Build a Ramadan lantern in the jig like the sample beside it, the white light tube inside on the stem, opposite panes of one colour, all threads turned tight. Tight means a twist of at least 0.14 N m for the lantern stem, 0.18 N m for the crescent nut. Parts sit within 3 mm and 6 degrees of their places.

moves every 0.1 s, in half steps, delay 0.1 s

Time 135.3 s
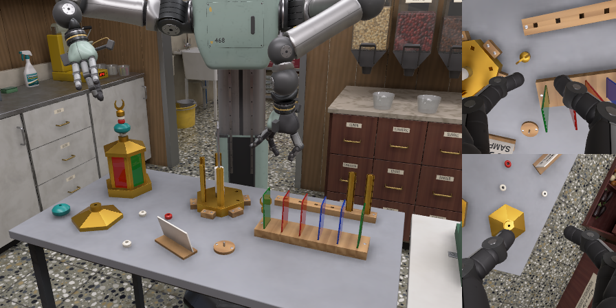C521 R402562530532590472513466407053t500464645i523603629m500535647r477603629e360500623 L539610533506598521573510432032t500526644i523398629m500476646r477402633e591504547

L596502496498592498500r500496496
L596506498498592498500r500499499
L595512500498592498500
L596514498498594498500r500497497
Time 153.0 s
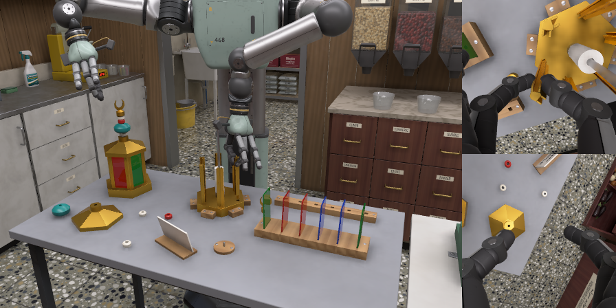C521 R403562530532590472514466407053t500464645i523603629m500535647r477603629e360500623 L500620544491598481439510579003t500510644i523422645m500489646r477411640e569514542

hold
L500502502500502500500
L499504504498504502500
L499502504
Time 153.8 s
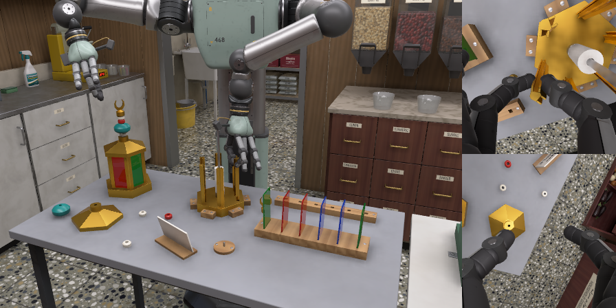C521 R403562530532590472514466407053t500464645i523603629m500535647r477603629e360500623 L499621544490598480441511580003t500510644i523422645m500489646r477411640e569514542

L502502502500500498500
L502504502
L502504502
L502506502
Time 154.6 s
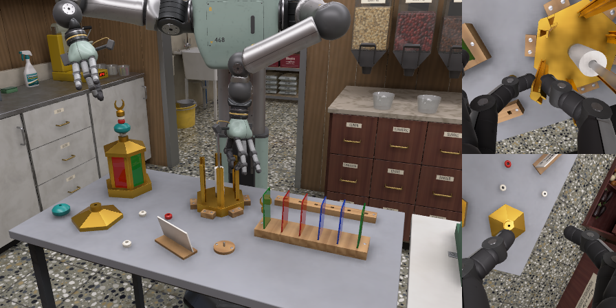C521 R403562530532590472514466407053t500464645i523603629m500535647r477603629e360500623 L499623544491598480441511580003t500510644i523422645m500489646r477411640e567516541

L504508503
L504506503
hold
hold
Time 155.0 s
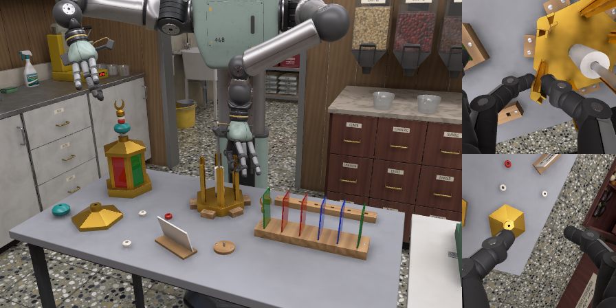C521 R403562530532590472514466407053t500464645i523603629m500535647r477603629e360500623 L499625544491598480441511580003t500510644i523422645m500489646r477411640e567517541

Lt500485493m500526487
L502500500500502500500t500495498m500509496
Lt500501500m500500501
L504498503500500500500m500499500
Lt500501500
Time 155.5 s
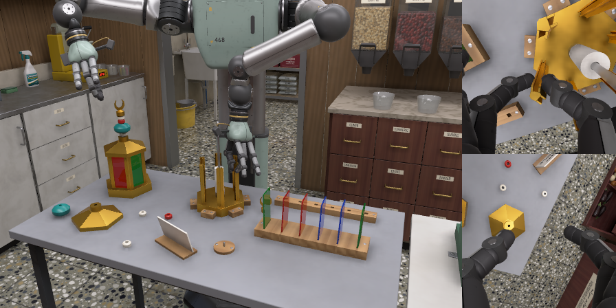C521 R403562530532590472514466407053t500464645i523603629m500535647r477603629e360500623 L499625544491598480441511580006t500511644i523422645m500488647r477411640e567517541

L502500502m500500499
Lt500503499m500498499
L502496502t500507500i500492496m500495500r500495497
L504478503t500508500i500486492m500494500r500494496
L504454503t500506501i500486492m500497501r500489492
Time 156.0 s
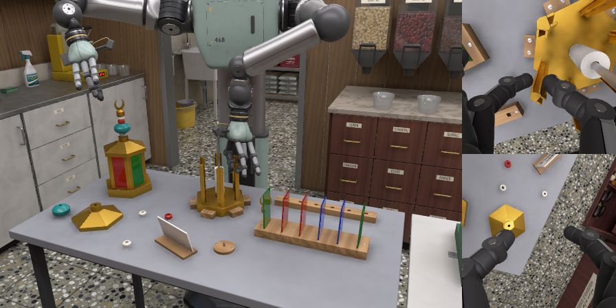C521 R403562530532590472514466407053t500464645i523603629m500535647r477603629e360500623 L499625544491598480441511580011t500514644i523421644m500485646r477411640e567517541

L502424502i500487492m500499500
L502400502i500490493r500493494e507426505
L502382502i500491494
L502372502i500494495
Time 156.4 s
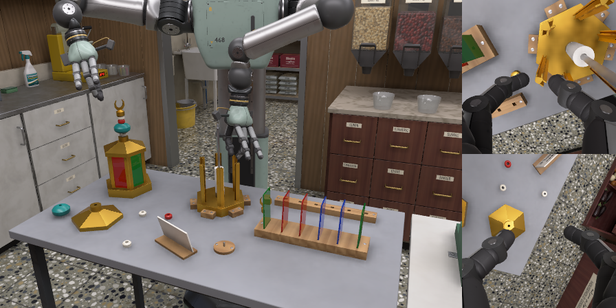C521 R403562530532590472514466407053t500464645i523603629m500535647r477603629e360500623 L499610544491598480441511580020t500519645i523404635m500482646r477402634e569506542

L502366502i500496497r500496496e514394527
L502366502i500498498e512386536
L502370502e510384548
L504382503e514404549
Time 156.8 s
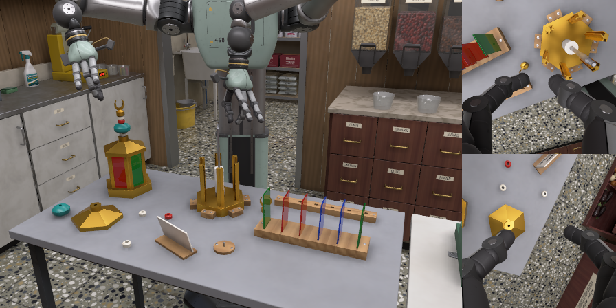C521 R403562530532590472514466407053t500464645i523603629m500535647r477603629e360500623 L499582544491598480441511580020t500520645i523397629m500482646r477402633e573484548

L502410502i500496497r500493494e512438536
L502442502i500496496
L502472500r500496496
Li500499499r500499499
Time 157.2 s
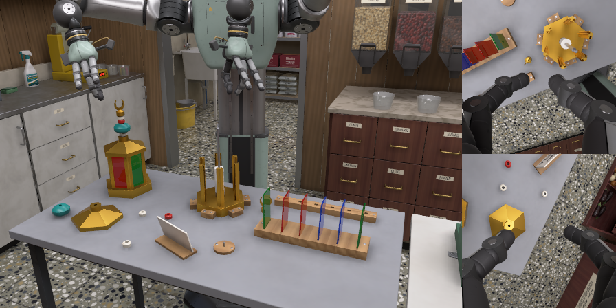C521 R403562530532590472514466407053t500464645i523603629m500535647r477603629e360500623 L499562544491598480441511580020t500520645i523398630m500482646r477398630e576469556

hold
Lr500497497
L503498505r500497498
hold
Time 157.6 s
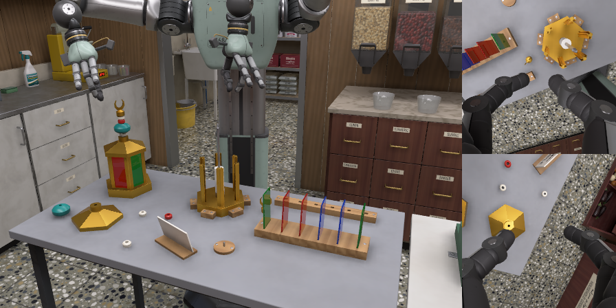C521 R403562529532590472514466407053t500464645i523603629m500535647r477603629e360500623 L499561544491598480441511580020t500520645i523397629m500482646r477399631e576468556

Lr500499499
L504498503
hold
hold
hold
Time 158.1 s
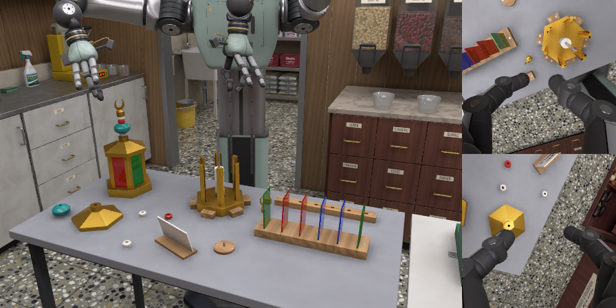C521 R403562530532590472514466407053t500464645i523603629m500535647r477603629e360500623 L499561544491598480441511580020t500520645i523397629m500482646r477397629e576468556

R504502503 L501502504
R504512503e500514498 L501514504e496516497
R502526502e500530498 L504530503e498532500
R502540502e500542498 L504542501e498544498
R502550502e500544498 L502548500e497548495
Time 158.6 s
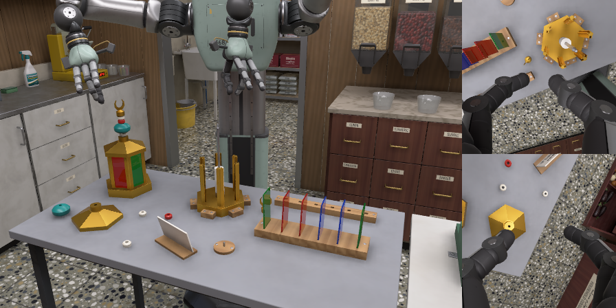C521 R403565530532590471513466407053t500464645i523603629m500535647r477603629e360503623 L499565545491598480441511580020t500520645i523397629m500482646r477397629e576471556

R504550503e500544498 L502550502e497548495
R504540503e500540498 L504542503e498544498
R504534503e500538498 L504536503e500540500
R504536503e500540498 L504536503e498542500
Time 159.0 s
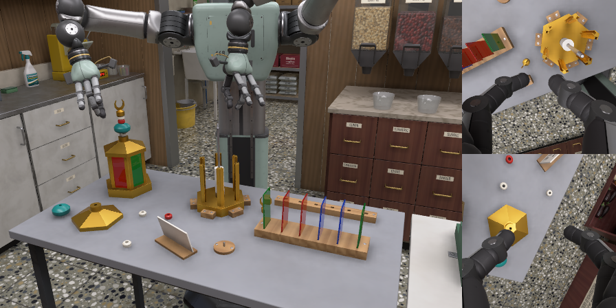C521 R402576530532590472514466407053t500464645i523603629m500535647r477603629e360513623 L499575544491598480441511580020t500520645i523397629m500482646r477397629e576481556

R504540503e501540496 L504540503e498544498
R502538502e500538498 L502540502e498542498
R502536502e500538498 L502538502e498540500
R502528502e501536496 L502528502e499536504
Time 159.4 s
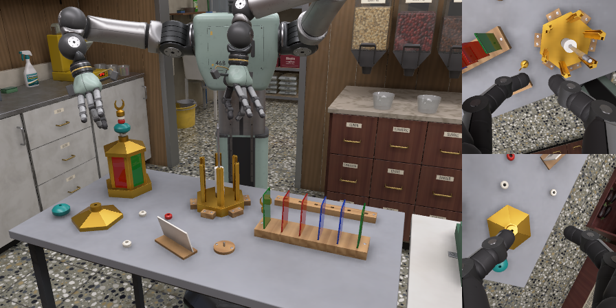C521 R403585530532590472514466407053t500464645i523603629m500535647r477603629e360522623 L499584544491598480441511580020t500520645i523397629m500482646r477397629e576490556

R504512503e503522496 L504512503e501522504
R504500503
hold
hold
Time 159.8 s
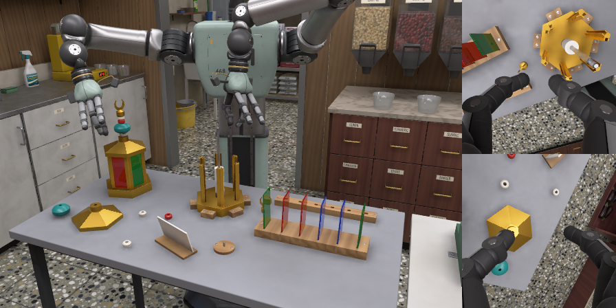C521 R403588530532590471513466407053t500464645i523603629m500535647r477603629e360527623 L499588544491598480441511580020t500520645i523397629m500482646r477397629e576495557

hold
L505506497500482500500
L510510489500462500500e477492502
L515516482500438498500e467486505
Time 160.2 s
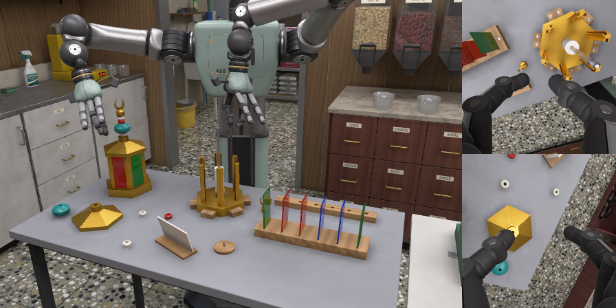C521 R403589530532590472514466407053t500464645i523603629m500535647r477603629e360527623 L500588544492598480437511577020t500520645i523397629m500482646r477397629e576495556

L518520475502420498500e457484505
L521524471502410498500e457490501
L523524469500408500500e457494501
L525524470500406500500e462502498
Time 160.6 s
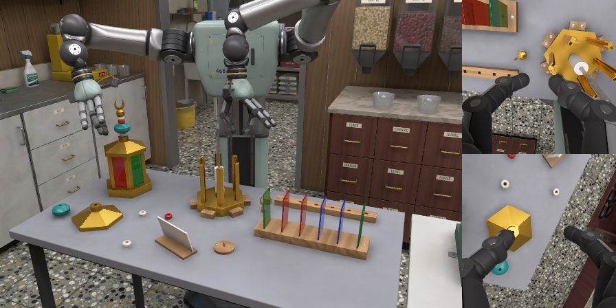C521 R402588530532590472514466407053t500464645i523603629m500535647r477603629e360527623 L503593538505598481406511532020t500520645i523397629m500482646r477397629e568492557

L525522470502406500500e472518487
L526524468502406500500e476522486
L526524468502408500500e480518489
L524522467502406500500e489528482
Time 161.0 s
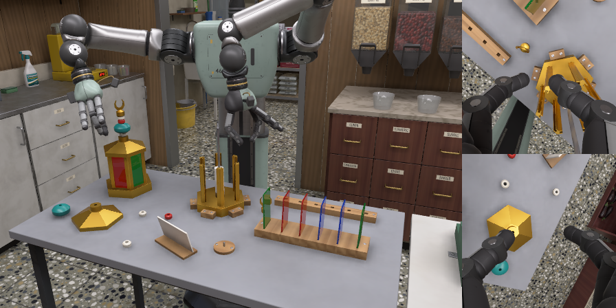C521 R403589530532590472514466407053t500464645i523603629m500535647r477603629e360527623 L509598531516598490408511464020t500520645i523397629m500482646r477397629e562494556

L524522467502406500500e500540476
L525524470502406502500e503530482
L525524470500408502500e509528485
L525524472500408502500e517538481
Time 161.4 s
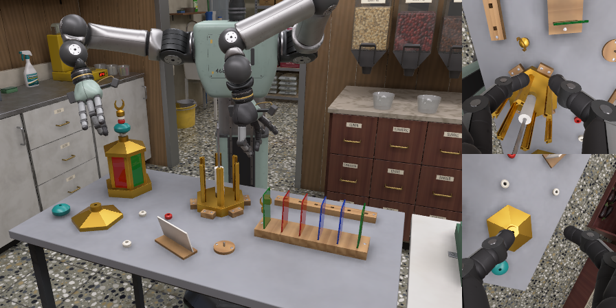C521 R402589530532590472513466407053t500464645i523603629m500535647r477603629e360527623 L514604524518598504454512412020t500520645i523397629m500482646r477397629e562500552

L527528472500406502500
L525530472500406502500
L523532473500406502500
L522532475500408502500
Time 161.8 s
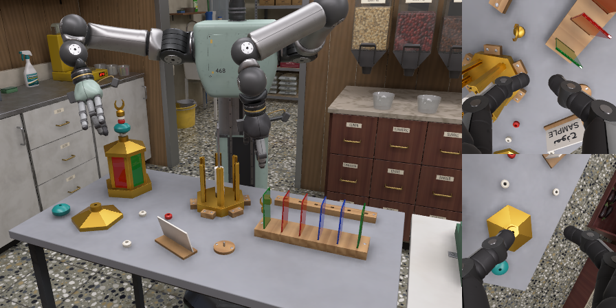C521 R403589530532590472514466407053t500464645i523603629m500535647r477603629e360527623 L518610518510598514522512403020t500520645i523397629m500482646r477397629e568509548

L524532478500408502500
L522530479498410502500e547544496
L519530481498416502500e543540499
L514532488500444502500e527534498
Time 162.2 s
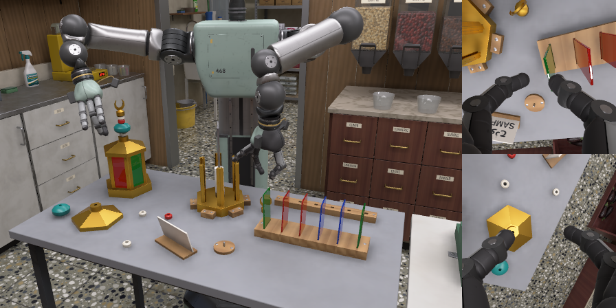C521 R403589530532590472514466407053t500464645i523603629m500535647r477603629e360527623 L523617512498599516579512439020t500520645i523397629m500482646r477397629e579520546

L507532495500474502500
L502520498
L502506500498498500500
hold
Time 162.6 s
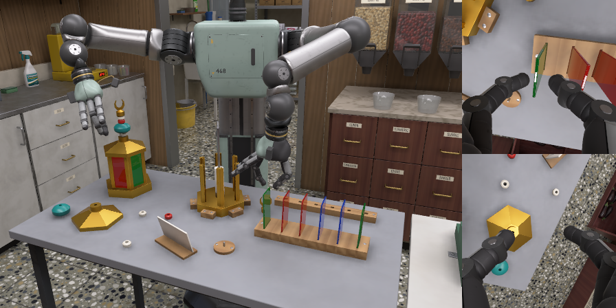C521 R403589530532590472514466407053t500464645i523603629m500535647r477603629e360527623 L524623510492599515592513463020t500520645i523397629m500482646r477397629e583526545

hold
L499514506t500499500m500501500
L494530509t500495500m500504500
L495532507
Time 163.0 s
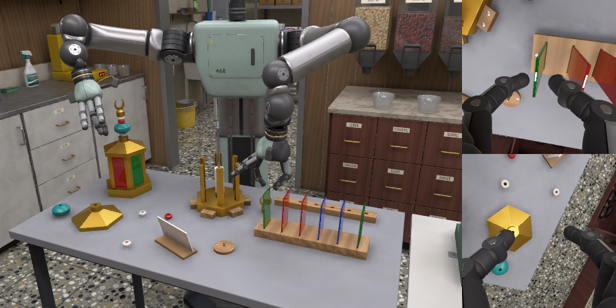C521 R403589530532590472514466407053t500464645i523603629m500535647r477603629e360527623 L524625510493599514592512463020t500520645i523397629m500482646r477397629e583526545

L499524504t500495500m500504500
L502512502t500495500m500504500
Lt500495500m500504500
Lt500495500m500504500
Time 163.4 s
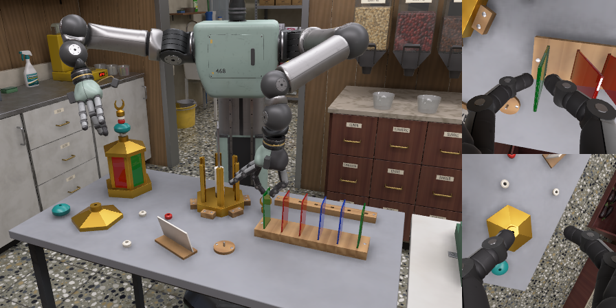C521 R403589530532590472514466407053t500464645i523603629m500535647r477603629e360527623 L523630511493599514592512463010t500514645i523397629m500487646r477397629e582530545

Lt500495500m500504500
Lt500495500m500504500
Lt500499500m500501500
Lt500493496i500503502m500513494r500502502
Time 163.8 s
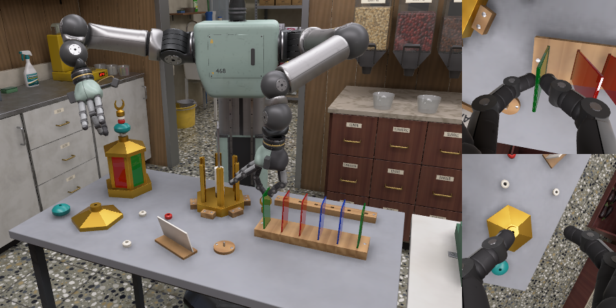C521 R403589530532590472514466407053t500464645i523603629m500535647r477603629e360527623 L523630511493599514592512463002t500509645i523397629m500490647r477397629e582530545

L504496503t500485492i500506505m500525486r500505505
L504478503t500479487i500506505m500532479r500506505
L502458502t500480488i500506505m500531480r500507505
L497438506500508500500t500480489i500506505r500506505
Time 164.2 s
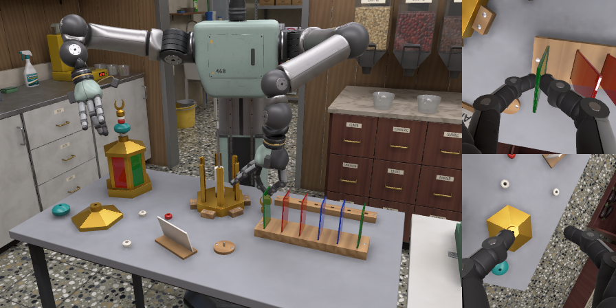C521 R403589530532590472514466407053t500464645i523603629m500535647r477603629e360527623 L523628511493599514592512463000t500508644i523402633m500492646r477401633e582529545

L492422511500520500500i500507505r500507505e483448507
L479406517500542500500i500507504r500507504e461416514
R502498502 L470396523500562500500i500507504r500506504e442408517
L463386528500574500500i500507504r500507504e430398529
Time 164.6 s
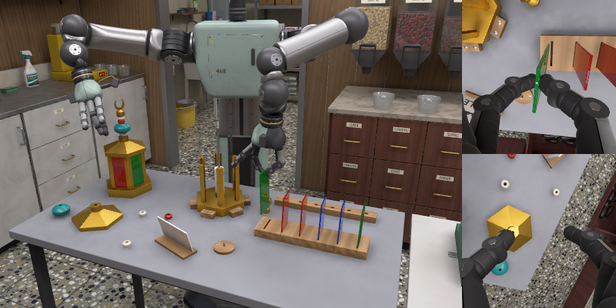C521 R403589530532590472514466407053t500464645i523603629m500535647r477603629e360527623 L521613513495599515585512448000t500507644i523410639m500492646r477410639e579517547

L460386532500578500500i500507504r500507504e423398538
L451396537500582500500i500507504r500505503e418412541
L440416547500584500500i500506503r500504502e414432540
L421450558500582500500
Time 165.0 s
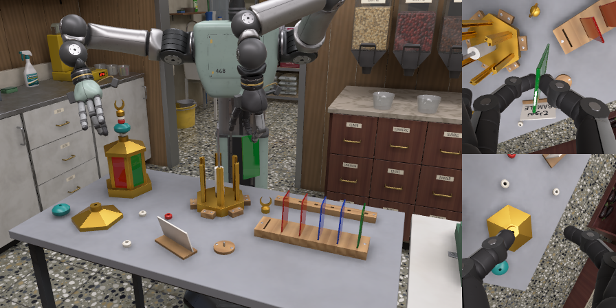C521 R402589530532590472513466407053t500464645i523603629m500535647r477603629e360527623 L511589519504599515542512410000t500507644i523418643m500492646r477417643e565495555

L406480567500580500500
L403496569500576500500
L415500563500566500500r500502500
L439512549502550500500
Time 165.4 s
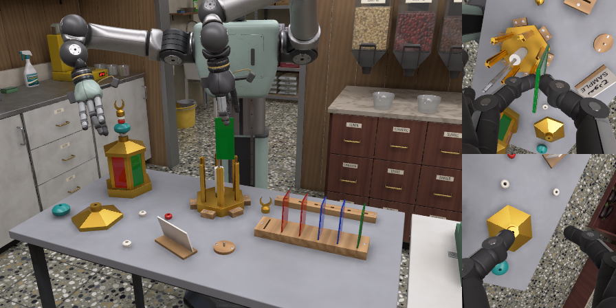C521 R402589530532590472514466407053t500464645i523603629m500535647r477603629e360527623 L492582532513599510483512402000t500507644i523422645m500492646r477420644e547487562

L463524530500532500500
L484532513500514502500
L497534506
L504522503
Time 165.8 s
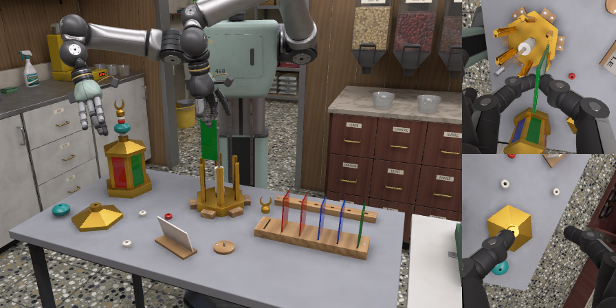C521 R402589530532590472514466407053t500464645i523603629m500535647r477603629e360527622 L481587539515599507458512410000t500507644i523422645m500492646r477422644e537488564

hold
hold
hold
hold
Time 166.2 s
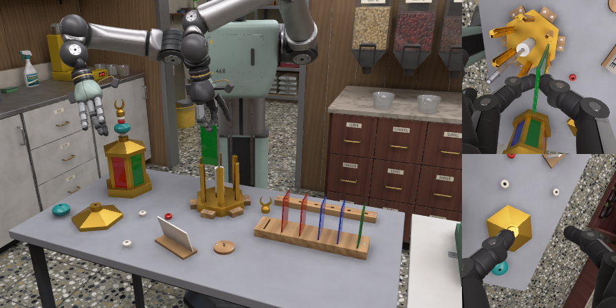C521 R403589530532590472514466407053t500464645i523603629m500535647r477603629e360527623 L481590539515599507458513410000t500507644i523422645m500492646r477422644e537490563

L504498501
hold
hold
hold
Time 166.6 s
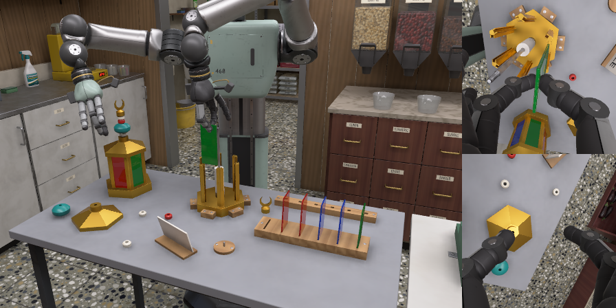C521 R403589530532590472514466407053t500464645i523603629m500535647r477603629e360527623 L481590539515599507458512410000t500507644i523422645m500492646r477422644e537490563

L502498500
hold
hold
L504500503
hold
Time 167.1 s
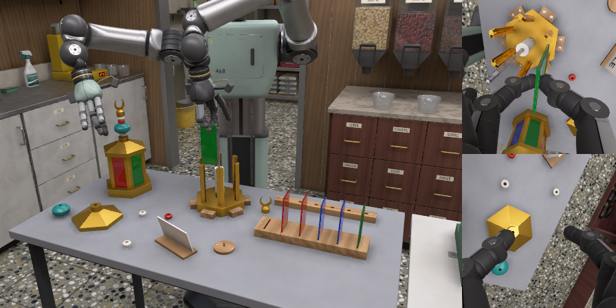C521 R403589530532590472514466407053t500464645i523603629m500535647r477603629e360527623 L481590538515599507458512410000t500507644i523422645m500492646r477422644e537490563

L504500501502500500500
L503504496504500499500
L503506496504500499500
L502502498
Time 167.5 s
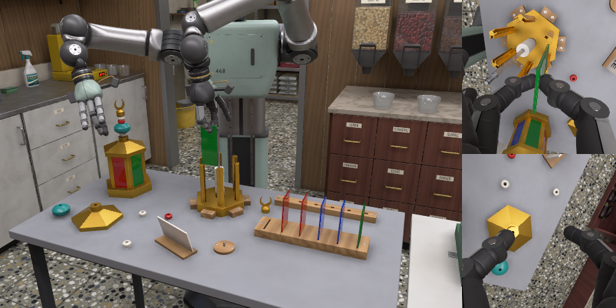C521 R403589530532590472514466407053t500464645i523603629m500535647r477603629e360527623 L482591538515598509458515410000t500507644i523422645m500492646r477422644e537491562

hold
L504498503
hold
hold
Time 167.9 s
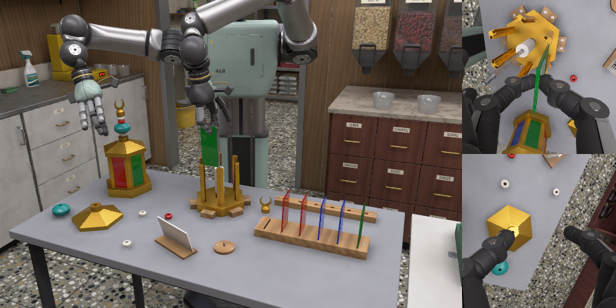C521 R403589530532590472514466407053t500464645i523603629m500535647r477603629e360527623 L482591537515598509458515410000t500507644i523422645m500492646r477422644e536491562

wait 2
L502500502
L504502503500498498500
L504506503
L502508502500500500500
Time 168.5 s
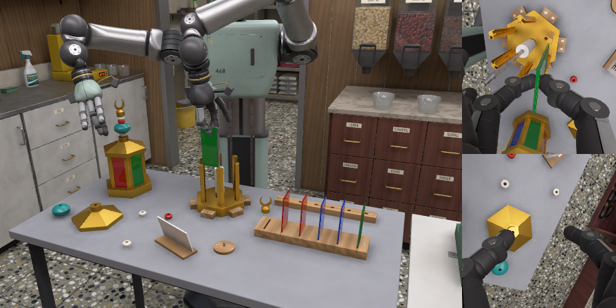C521 R403589530532590472514466407053t500464645i523603629m500535647r477603629e360527623 L482591537516598510459516410000t500507644i523422645m500492646r477422644e536491562

L502508502
L504506503
hold
hold
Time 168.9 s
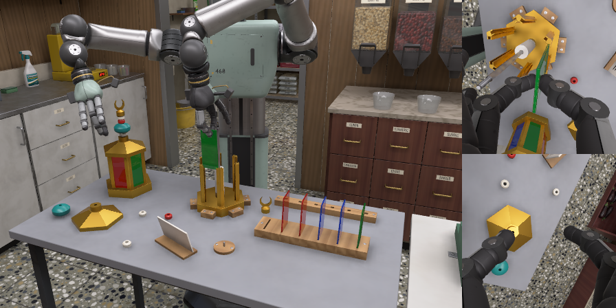C521 R403589530532590472514466407053t500464645i523603629m500535647r477603629e360527623 L482593537516598510459516410000t500507644i523422645m500492646r477422644e535492562

hold
L502520502
L502544502
L504566501
L504576501
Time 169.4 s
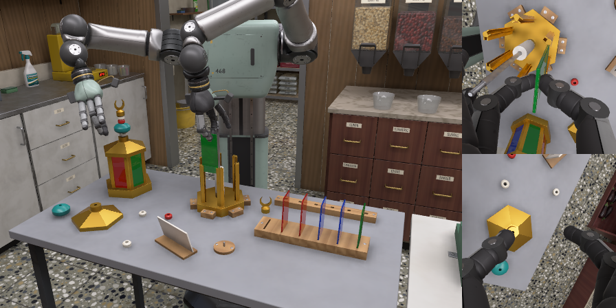C521 R403589530532590472514466407053t500464645i523603629m500535647r477603629e360527623 L481598537516598510459516410000t500507644i523422645m500492646r477422644e535495560

L504582503
L502580502
L502564500
L502546502
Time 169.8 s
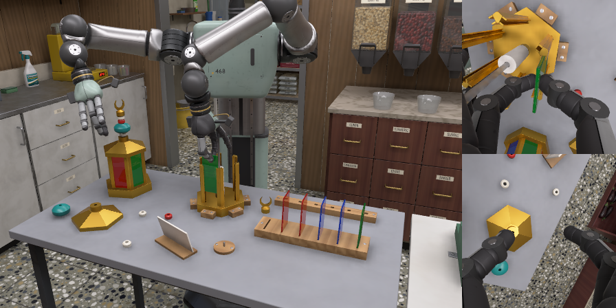C521 R403589530532590472514466407053t500464645i523603629m500535647r477603629e360527623 L482617537516598510459516410000t500507644i523422645m500492646r477422644e532508554

L504532503
L504520503
L502510502
hold
